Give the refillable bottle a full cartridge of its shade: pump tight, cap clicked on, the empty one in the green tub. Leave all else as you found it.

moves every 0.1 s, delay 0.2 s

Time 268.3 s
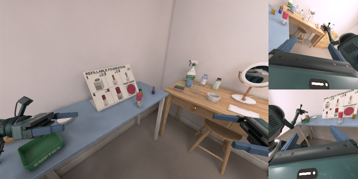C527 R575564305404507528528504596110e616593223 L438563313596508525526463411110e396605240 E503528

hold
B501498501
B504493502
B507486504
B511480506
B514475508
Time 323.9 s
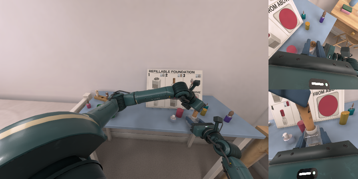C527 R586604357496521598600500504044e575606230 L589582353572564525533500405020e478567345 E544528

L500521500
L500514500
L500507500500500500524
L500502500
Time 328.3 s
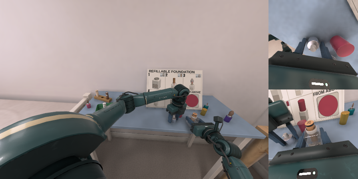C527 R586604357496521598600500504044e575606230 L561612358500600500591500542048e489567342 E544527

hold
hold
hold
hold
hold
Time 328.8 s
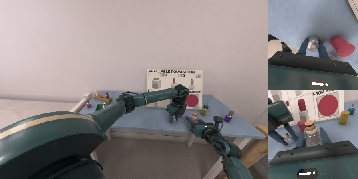C527 R586604357496521598600500504044e575606230 L561612358500600500591500542034e489567342 E544527

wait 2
L500494500
L500487500
L500475500
L500465500
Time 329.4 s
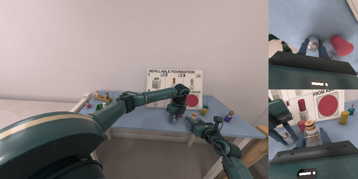C527 R586604357496521598600500504044e575606230 L561610358500600500591500542034e489567342 E544528

L501458500e504475504
L504456500500500501500e506466503
L512462498e513464499
L522471495e522472492
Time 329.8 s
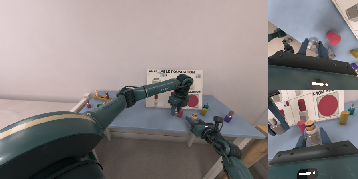C527 R586604357496521598600500504044e575606230 L561595358501600500591499542034e490560343 E544528

L534482493e536482483
L543491491
L544498491
L538503492501501499500
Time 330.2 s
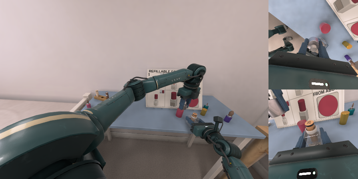C527 R586604357496521598600500504044e575606230 L573584355499600499591501542034e500547340 E544527

L525511495
L514518498
L506520500
L502517500
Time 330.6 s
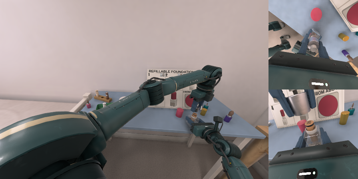C527 R586604357496521598600500504044e575606230 L586587352500600499591500541034e516543328 E544527

L500511500
L500506500
L500503500
hold
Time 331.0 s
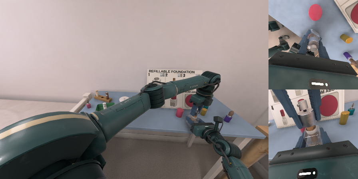C527 R586604357496521598600500504044e575606230 L587593352500600500591500541034e517547327 E544528

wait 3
L500501499
L501502497
L501504497
L501506497
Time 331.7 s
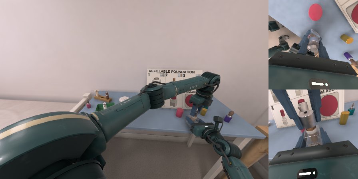C527 R586604357496521598600500504044e575606230 L587593352500600500591500541034e517547327 E544527

L500506499
L500505500
hold
hold
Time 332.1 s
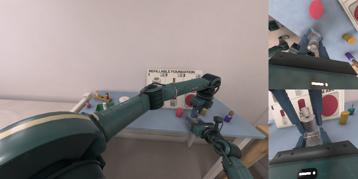C527 R586604357496521598600500504044e575606230 L588595351500600500591500541034e517548327 E544527

hold
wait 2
L500501500501518501500
L500501500501537501500
L500501500500548501500
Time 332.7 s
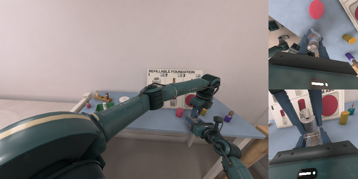C527 R586604357496521598600500504044e575606230 L588596351500600500592500538034e517549327 E544527

L500501500500554501500
L501501500501557501500
L501501500501558501500
L501501500501557501500
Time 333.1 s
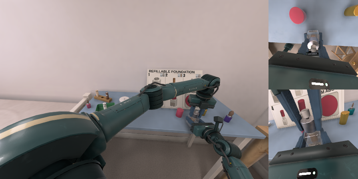C527 R586604357496521598600501504044e575606230 L587596351500600499594500466034e517548327 E544527

L501501500501557501500
L502501500501557501500
L502501500501558501500
L502501499501558500500
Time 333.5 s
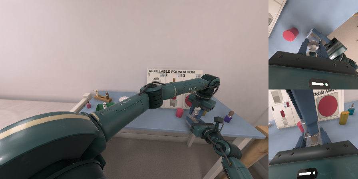C527 R586604357496520598600501504044e575606230 L587596351500600499526499403034e517547328 E544528

L502501499501558500500
L502501499501558501500
L502501498501558501500
L502501498501557500500
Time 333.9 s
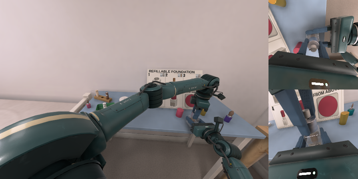C527 R586604356496520598600500504044e575606229 L587596351500600499453499412034e516547328 E544528

L502501498501557500500
L502501498501558501500
L502501498501558501500
L501501498500558501500
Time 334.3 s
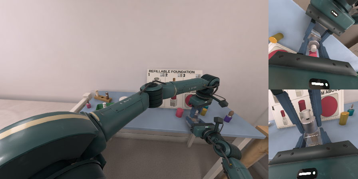C527 R586604356496519598600499504044e575606229 L587596351500600500403500477034e516546328 E544528

L501501498500557500500
L501501498500552500500
L500501498500540500515
L500501498500508500507
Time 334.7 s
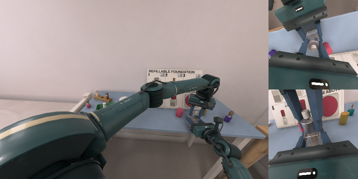C527 R586604356496520598600499505044e575606229 L587596351500600500418500557034e517546327 E544527

L500501500501474500500
L501500500501454499500
L501499500500446499500
L500500500500443499500
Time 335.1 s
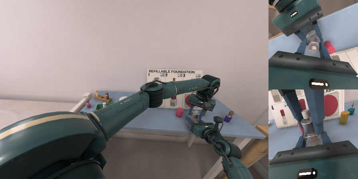C527 R586604356496521598600500505044e575606230 L587597351500600500416500555041e516546328 E544528

L500500500500442499500
Re499500500 L500500500500442499500e500505500
L500500500500442499500
L500501500500443499500
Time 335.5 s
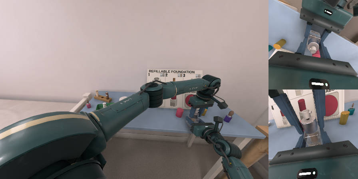C527 R586604356496521598600500505044e575606230 L588596351500600500404500473041e517546328 E544527

L500500500500442499500
L500500500500442499500
L500500500500443499500
L500500500500443499500
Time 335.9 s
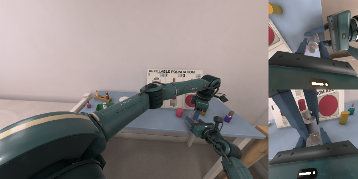C527 R586604356496521598600500505044e575606230 L587596351500600500458500409041e517547327 E544528

L500500501500442499500
L500500501500442499500
L500501500500442499500
L500501500500442499500
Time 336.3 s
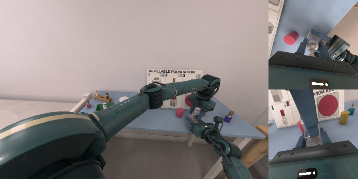C527 R586604356496521598600500504044e575606230 L587596351500600500541500409041e517548328 E544527

L500500500500442499500
L501500500500443499500
L501500500500444499500
L500500500500449500500
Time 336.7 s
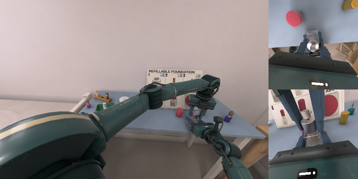C527 R586604356496521598600500504044e575606230 L587596351500600500596500472041e516548328 E544528

L500500500500460500483
L500500500500492500500
L500501500500525500500
L500501501500546500500
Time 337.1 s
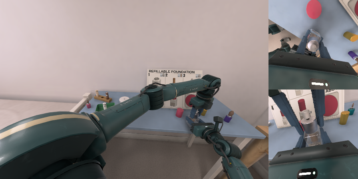C527 R586604357496521598600500504044e575606230 L588596351500600500594500535036e517548327 E544528

L500501501500555501500
L500501501500558501500
L501501500500558501500
L501501500500558501500
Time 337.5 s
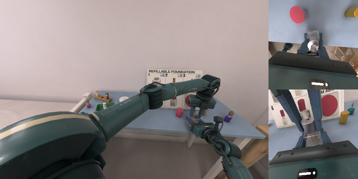C527 R586604357496521598600501504044e575606230 L587596351500600500595500468034e517548328 E544528

L501501500501558501500
L501501500501558501500
L502501500501558501500
L502501499501558501500
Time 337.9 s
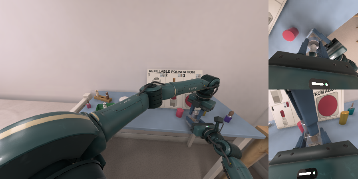C527 R586604357496520598600501504044e575606230 L587596351500600500538499407034e516547328 E544527

L502502499501559501500
L502502499501559501500
L502502498501559501500
L502502498501558501500
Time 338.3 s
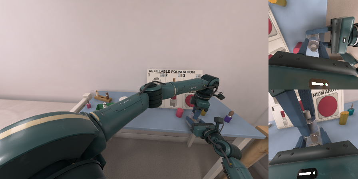C527 R586604356496520598600501504044e575606230 L587596351500600499455499411034e516547328 E544528

L502502498501559501500
L501502498501559501500
L501502497501558501500
L501502497501558501500
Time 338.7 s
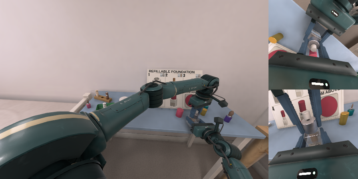C527 R586604356496519598600500504044e575606229 L587596351500600499403500476034e517546328 E544528

L501502498501558501500
L501502498501553500500
L500502498501544500500
L500502498501526500500
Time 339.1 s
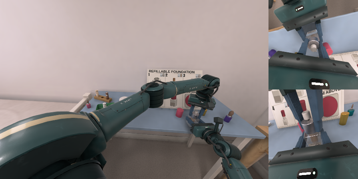C527 R586604356496519598600499504044e575607229 L587597351500600499418500557034e517546327 E544528

L500502498500510500500
hold
hold
L500500500
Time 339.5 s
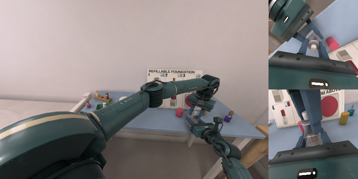C527 R586604356496520598600498505044e575606229 L587597351500600499440500580034e517546328 E544527

hold
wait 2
L500500500500500500500
hold
hold
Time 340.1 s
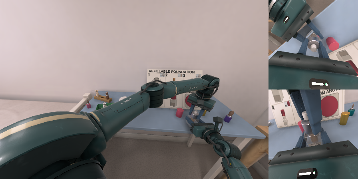C527 R586604356496520598600499505044e575606229 L587597351500600499440501580034e517546327 E544528

hold
L500500500501497500514
L500501499501482499507
L500501498501465499500
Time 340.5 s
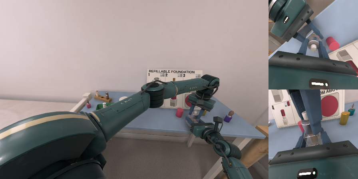C527 R586604356496521598600499505044e575606230 L587597351500600499440501580034e517545327 E544527

L500501499501452499500
L501500500501445499500
L501500500500443499500
L500500500500442499500
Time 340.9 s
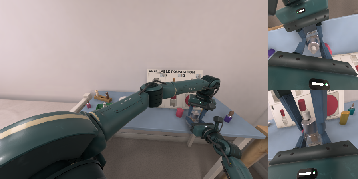C527 R586604357496521598600500505044e575606230 L587597351500600500407500536048e516546328 E544528

L500500500500443499500
L500500500500443499500
L500501500500443499500
L500501500500442499500
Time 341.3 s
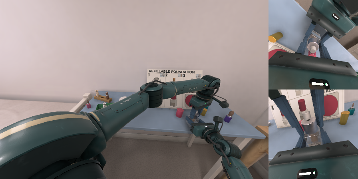C527 R586604357496521598600500505044e575606230 L587597351500600500412500453041e516546328 E544528

L500500500500442499500
L500500500500443499500
L501500500500443499500
L500500500500442499500
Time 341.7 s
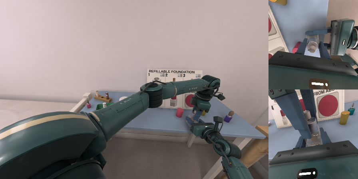C527 R586604357496521598600500504044e575606230 L587597351500600500478500402041e516546328 E544528

L500500500500442499500
L500501500500443499500
L500501500500443499500
L500500500500442499500
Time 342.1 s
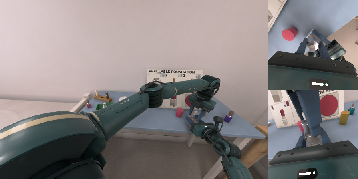C527 R586604357496521598600500504044e575606230 L587597351500600500560500420041e516546328 E544528

L500500500500442499500
L500500500500444499500
L500500500500448499500
L500500500500459500483
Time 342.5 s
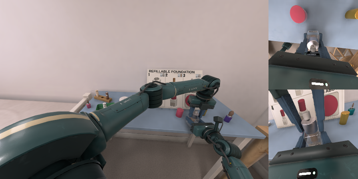C527 R586604357496521598600500504044e575606230 L588597351500600500600500493041e516547328 E544528

L500501500500491500500
L501500500500523500500
L500500500500543501500
L500500500500550501500
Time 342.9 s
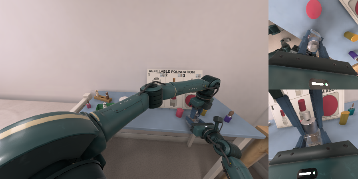C527 R586604357496521598600500504044e575606230 L587597351500600500596500527034e516547328 E544527

L500500500500552501500
L500501500500553501500
L501501500500553501500
L501501500500553501504
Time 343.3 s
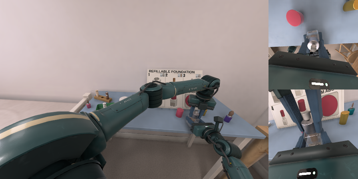C527 R586604357496521598600501504044e575606230 L587597351500600500590500456034e516547328 E544528

L501501500500553501500
L501501500501553501500
L501501499501553501500
L501501499501553501500
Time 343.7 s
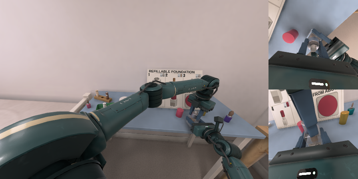C527 R586604357496521598600501504044e575606230 L587597351500600499532499405034e516546328 E544528

L502501499501553501500
L502501499501554501500
L502501499501553501500
L502501498501553501500
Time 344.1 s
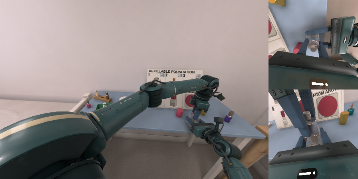C527 R586604356496520598600501504044e575606230 L587597351500600499455499411034e516546328 E544528

L502501498501553501500
L501501498501552501500
L501501498500548501500
L501501498500542501500
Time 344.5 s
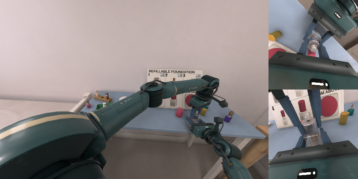C527 R586604356496520598600500504044e575606229 L587597351500600500405500468034e516545328 E544528

L501501497500535500500
L500501497500529500500
L500501498500527501500
L500501498500527501500
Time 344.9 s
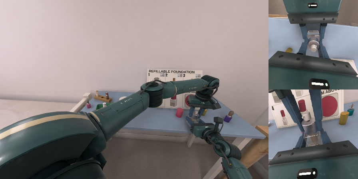C527 R586604356496520598600499504044e574607229 L587597351500600500403500526034e516545328 E544527

L500501499500527501500
L500501499500527500500
L500501499500528501500
L500501500500526501504
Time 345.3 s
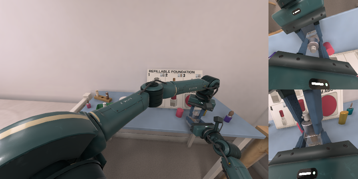C527 R587604357498521598600500502044e574607230 L588597351500600500419500559034e516545328 E544528

L500501500500517501500
hold
hold
hold
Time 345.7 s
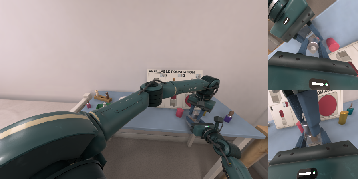C527 R587604357497521598600501503044e574607230 L587597351500600500439500579034e516545328 E544527

hold
L501501500500502500516
hold
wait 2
L499497500500496500500
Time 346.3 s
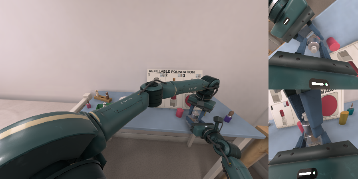C527 R586604357496521598600500504044e574606230 L588598351501600500440501580045e516545328 E544528

L500493500500488500500
L500485501500476500500
L500477500500462500500
L498474502500452498516
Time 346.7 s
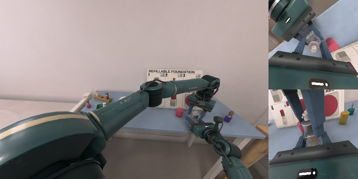C527 R586604357496521598600500504044e575606230 L587596351500600500434500575050e516545328 E544528

L496478506501447495500e489495511
L492485511500445492500e477500520
L488495516499446488500
L485501519497447485500
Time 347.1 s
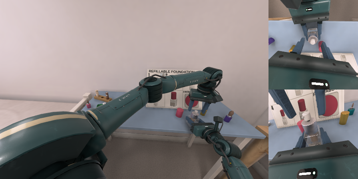C527 R586604357496521598600500504044e575606230 L587586352503600501402502519061e514541329 E544527

L484505520494448484500
L487506518491451482500
L490507516490454478500
L493509513489458476500
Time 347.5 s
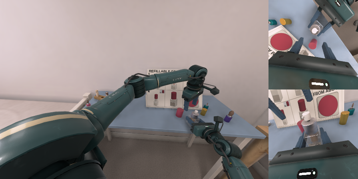C527 R586604356496521598600500504044e575606230 L581585360520598506420519443066e498544341 E544528

L495511510487462473500
L497512508486467471500
L497512508484470471500
L497511508484475475500
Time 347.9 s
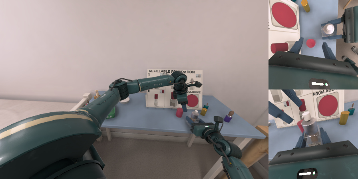C527 R586604357496521598600500505044e575606230 L577589366547587512479525405066e479553348 E544528

L497510507487482481500
L497509505492489487500
L498507504
L499503502
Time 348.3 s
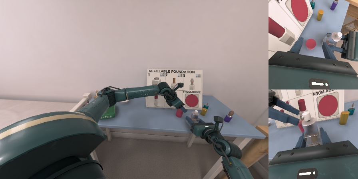C527 R586604356496521598600500504044e575606230 L576593369571568519522504403066e464563348 E544528

L499501501500500500500
hold
hold
hold
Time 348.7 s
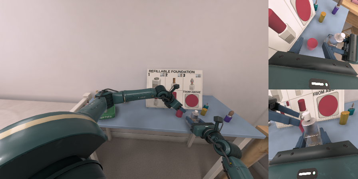C527 R586604357496521598600500504044e575606230 L575595371573565520526500403066e461565347 E544527

hold
L503505500
L506512501500500500490
L510520502
L512525504
L512525503
